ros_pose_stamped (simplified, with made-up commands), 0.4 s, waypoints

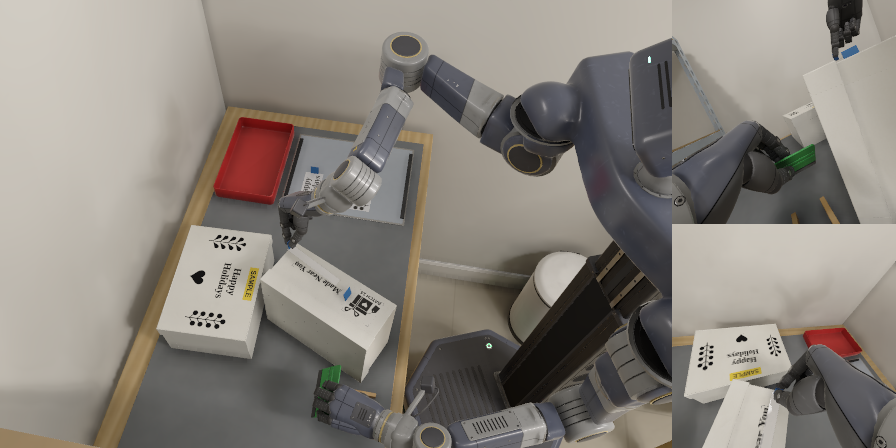R 550 -215 246, 25 29 -93, 53 -84 -12, 0, tips 15 39 125, 17 51 125, 6 44 69, -10 41 61, -21 40 55. L 526 56 93, 39 -53 -76, -71 35 -61, 1, tips 16 -39 124, 21 -54 126, 5 -55 125, -12 -54 121, -28 -51 109. Base. Camera 587 380 1209, -12 -53 -84, -98 21 1
right_pose: {position: {x: 0.5504, y: -0.2154, z: 0.2463}, orientation: {x: -0.945, y: -0.263, z: -0.159, w: 0.106}}
right_gripper: {position: 0.0000}
right_thumb: {thumb_x: 0.0150, thumb_y: 0.0394, thumb_z: 0.1245}
right_index: {index_x: 0.0167, index_y: 0.0510, index_z: 0.1255}
right_middle: {middle_x: 0.0064, middle_y: 0.0435, middle_z: 0.0689}
right_ring: {ring_x: -0.0097, ring_y: 0.0408, ring_z: 0.0613}
right_little: {little_x: -0.0212, little_y: 0.0402, little_z: 0.0551}
left_pose: {position: {x: 0.5258, y: 0.0562, z: 0.0933}, orientation: {x: -0.452, y: 0.821, z: -0.347, w: 0.044}}
left_gripper: {position: 0.0010}
left_thumb: {thumb_x: 0.0155, thumb_y: -0.0385, thumb_z: 0.1240}
left_index: {index_x: 0.0213, index_y: -0.0538, index_z: 0.1255}
left_middle: {middle_x: 0.0045, middle_y: -0.0552, middle_z: 0.1250}
left_ring: {ring_x: -0.0121, ring_y: -0.0536, ring_z: 0.1206}
left_little: {little_x: -0.0278, little_y: -0.0513, little_z: 0.1089}
base: {forward: 0.0000, left: 0.0000, turn_left: 0.000}

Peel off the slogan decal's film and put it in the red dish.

right_pose: {position: {x: 0.5476, y: -0.3025, z: 0.2456}, orientation: {x: -0.969, y: -0.157, z: -0.164, w: 0.092}}
right_thumb: {thumb_x: 0.0153, thumb_y: 0.0451, thumb_z: 0.1228}
right_index: {index_x: 0.0175, index_y: 0.0451, index_z: 0.1233}
right_middle: {middle_x: 0.0064, middle_y: 0.0435, middle_z: 0.0696}
right_ring: {ring_x: -0.0098, ring_y: 0.0410, ring_z: 0.0613}
right_little: {little_x: -0.0209, little_y: 0.0397, little_z: 0.0553}
left_pose: {position: {x: 0.5256, y: 0.0557, z: 0.0935}, orientation: {x: -0.451, y: 0.821, z: -0.347, w: 0.044}}
left_gripper: {position: 0.0000}
left_thumb: {thumb_x: 0.0174, thumb_y: -0.0544, thumb_z: 0.1180}
left_index: {index_x: 0.0202, index_y: -0.0424, index_z: 0.1208}
left_middle: {middle_x: 0.0046, middle_y: -0.0541, middle_z: 0.1245}
left_ring: {ring_x: -0.0120, ring_y: -0.0527, ring_z: 0.1202}
left_little: {little_x: -0.0275, little_y: -0.0506, little_z: 0.1087}
base: {forward: -0.0001, left: -0.0002, turn_left: 0.000}
